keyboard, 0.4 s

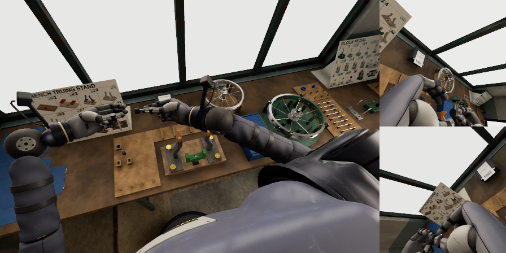R -130 401 325, -99 0 -13, -11 50 86, 0, tips 15 39 124, 17 55 126, 6 45 63, -10 43 56, -22 42 50. L -206 396 310, 98 4 18, 18 -51 -84, 34, tips 15 -23 124, 24 -72 125, 6 -71 125, -10 -40 66, -22 -39 60. Base. Head -27 57. Camera 852, 0 84 55, 100 0 0

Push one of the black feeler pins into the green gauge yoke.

R> a2 r1
